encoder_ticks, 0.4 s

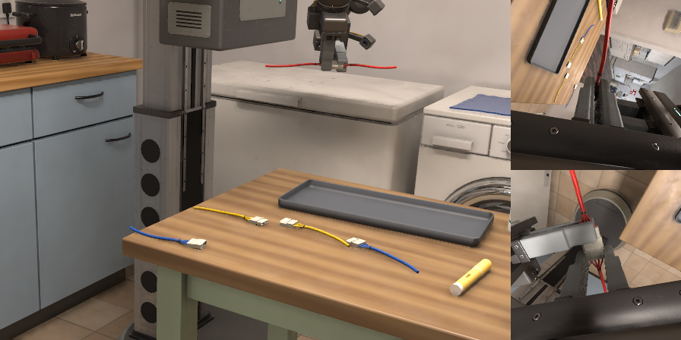R joints 119 41 -112 129 -55 28 148, 386 -179 238, -20 32 -93, 53 -76 -37, 21. L joints 105 -3 -121 129 -7 -66 -143, 410 -154 233, 53 -76 -37, 21 -31 93, 6. Torso joints 778. Camera 1032 -1566 442, -48 83 -28, 86 51 4
3403,2518,776,3512,1418,2362,3734,21,3247,2010,667,3514,1973,1297,416,6,778

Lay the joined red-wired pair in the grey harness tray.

3404,2517,776,3513,1418,2362,3736,0,3247,2011,666,3515,1972,1295,416,36,778
